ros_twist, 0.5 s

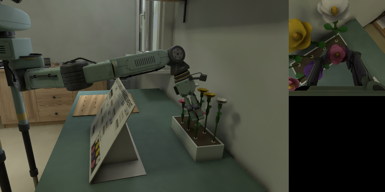R 924 -303 177, 39 -26 -88, -58 -82 -1, 48. Base. Camera 566 -929 465, 20 93 -31, 98 -21 2

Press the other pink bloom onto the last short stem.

twist: {linear: {x: -0.001, y: 0.000, z: -0.012}, angular: {x: 0.00, y: 0.00, z: 0.00}}
gripper: {position: 0.039}
cmd_vel: {linear: {x: 0.000, y: 0.000}, angular: {z: 0.000}}
